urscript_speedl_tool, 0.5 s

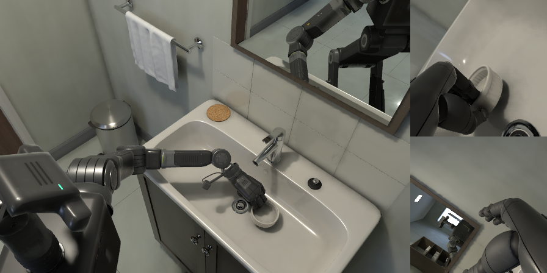R 123 627 189, 8 -16 98, 99 -12 -10, 96, tips 15 -12 123, 21 106 124, 4 106 125, -13 107 122, -28 104 102. L 164 1124 630, 36 93 -10, -62 31 72, 0, tips 14 -36 124, 18 -51 125, 5 -52 124, -12 -57 121, -28 -49 109. Camera 1876, -1 76 65, 100 1 0

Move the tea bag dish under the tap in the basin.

speedl(in_tool([0.000, 0.000, 0.001, 0.00, 0.00, 0.00]), a=5) # right
rq_move(0) # right
set_thumb([0.000, 0.000, 0.000]) # right
set_index([0.000, 0.000, 0.000]) # right
set_middle([0.000, 0.000, 0.000]) # right
set_ring([0.000, 0.000, 0.000]) # right
set_little([0.000, 0.000, 0.000]) # right
speedl(in_tool([-0.057, 0.153, -0.024, -0.02, -0.10, 0.00]), a=5) # left
rq_move(255) # left
set_thumb([0.002, -0.012, -0.006]) # left
set_index([-0.001, 0.009, -0.005]) # left
set_middle([0.000, 0.003, -0.001]) # left
set_ring([0.001, 0.003, 0.000]) # left
set_little([0.000, 0.000, 0.000]) # left
